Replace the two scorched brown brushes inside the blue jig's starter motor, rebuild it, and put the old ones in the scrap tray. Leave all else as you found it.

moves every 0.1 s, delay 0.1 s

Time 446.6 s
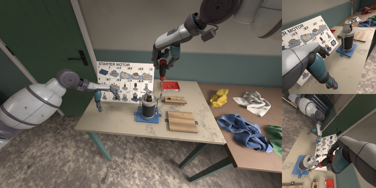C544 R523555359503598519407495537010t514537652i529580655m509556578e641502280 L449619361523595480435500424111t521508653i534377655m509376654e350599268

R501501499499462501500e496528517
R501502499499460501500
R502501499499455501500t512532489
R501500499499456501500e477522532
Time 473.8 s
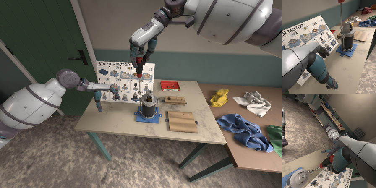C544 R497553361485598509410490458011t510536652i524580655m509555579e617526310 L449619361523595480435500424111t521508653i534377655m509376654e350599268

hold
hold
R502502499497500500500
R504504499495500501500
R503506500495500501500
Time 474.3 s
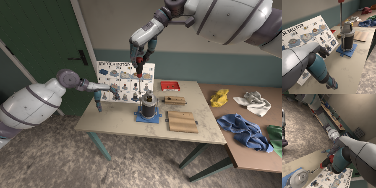C544 R497553361485599508410490458011t510537652i524580655m509555579e617526311 L449619361523595480435500424111t521508653i534377655m509376654e350599268

R501505500
Rt510529491
hold
hold
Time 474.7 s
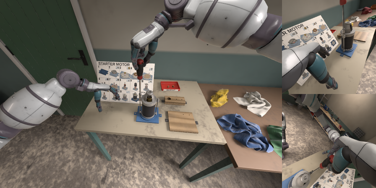C544 R497555361484599504410487458011t510536652i524580655m509555579e617528311 L449619361523595480435500424111t521508653i534377655m509376654e350599267

hold
hold
hold
hold
R500501500
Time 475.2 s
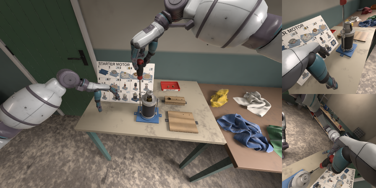C544 R497555361484599504410487458011t510536652i524580655m509555579e617528311 L449619361523595480435500424111t521508653i534377655m509376654e350599267

R500503500
R500505500
R501505500
R501504500
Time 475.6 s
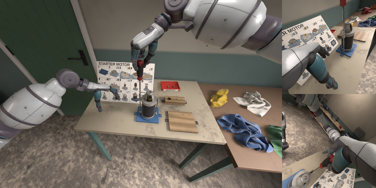C544 R497556361484599504410487458011t510537652i524580655m509555579e617529311 L449619361523595480435500424111t521508653i534377655m509376654e350599267

hold
R500503500
hold
R500503500500503500500
R499503500500518500500e515491488
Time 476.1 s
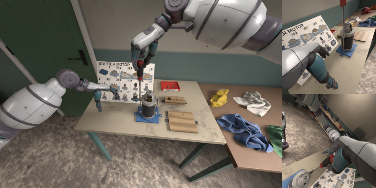C544 R498556361484599504410487459011t510537652i524580655m509555579e617529311 L449619361523595480435500424111t521508653i534377655m509376654e350599268

R499503500500535500500
R500503499501532500500
R500503498501516501500
hold
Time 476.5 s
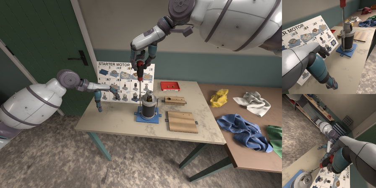C544 R497558361487599509401487493011t511536652i524580655m509555579e625524304 L449619361523595480434500424111t521508653i534377655m509376654e350599268

hold
R500500501
hold
R501500499500504500500e502492497
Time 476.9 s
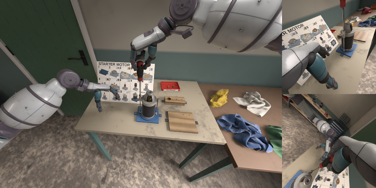C544 R497558361486599510401487494011t511536652i524580655m509555579e625524303 L449620361523595480435500424111t521508653i534377655m509376654e351599267

R500501500500516500500
R499501500501527500500
R498502500501533500500
R498502499501527500500e505469487
